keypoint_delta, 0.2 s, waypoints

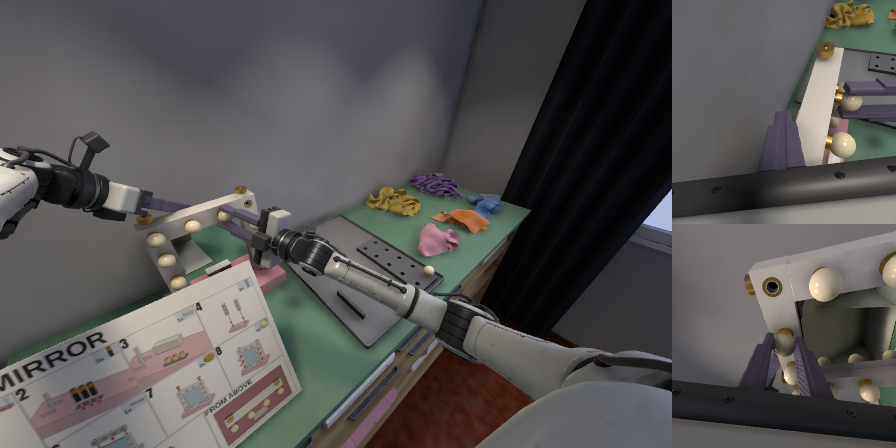R -269 294 484, -89 -12 44, -25 94 -24, 30. L -373 281 498, 30 62 73, 92 0 -38, 0. Base. Head -30 33. Camera 566, 0 55 84, 100 0 0

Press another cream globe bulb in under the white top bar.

R500500500497509498502491502 L504506499502501498502502498 B500500500
